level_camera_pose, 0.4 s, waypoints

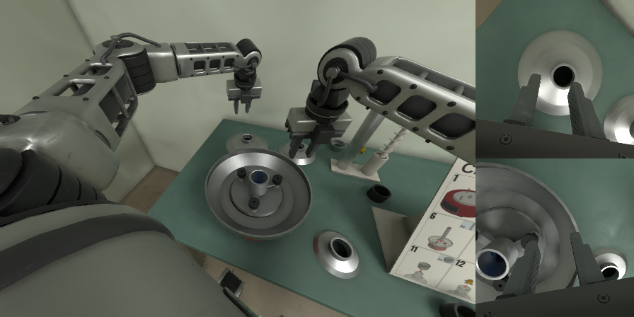R 162 277 298, -1 99 12, 100 0 6, 35. L 15 304 573, -5 94 34, 99 -1 17, 32. Base. Head 35 45. Camera 494, 0 71 71, 100 0 0
R541569325499599512600500506035 L504576393495594534599499517032 B500500500 E500500

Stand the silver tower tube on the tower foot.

R573557336500590544600501499035
